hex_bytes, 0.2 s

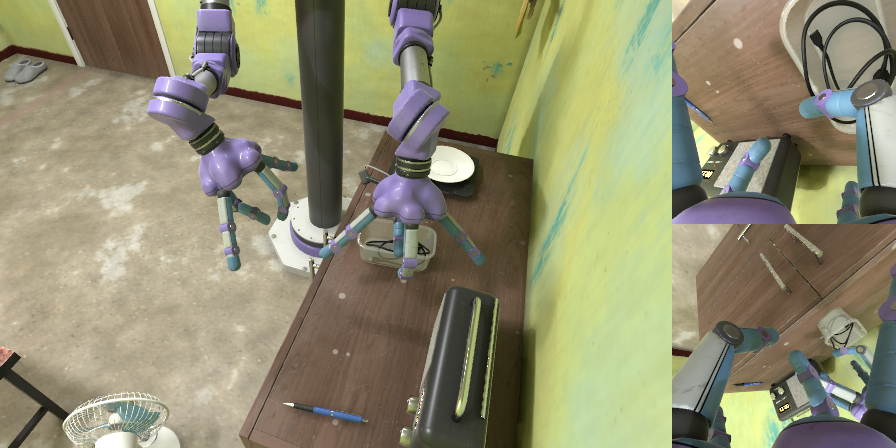R -130 610 599, 52 84 -15, 81 -54 -24, 25, tips 0 -22 179, 143 0 160, 0 22 179, -146 0 157. L 123 635 494, -4 93 -36, 2 36 93, 55, tips 0 37 168, 144 0 159, 0 -38 168, -146 0 157. Camera 720, 0 73 69, 100 0 0

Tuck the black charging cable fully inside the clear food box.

800800800800800800DF38008008008008008008008008008008008007E08508017B87FB7A5B7A800800800800800800800800800800800800
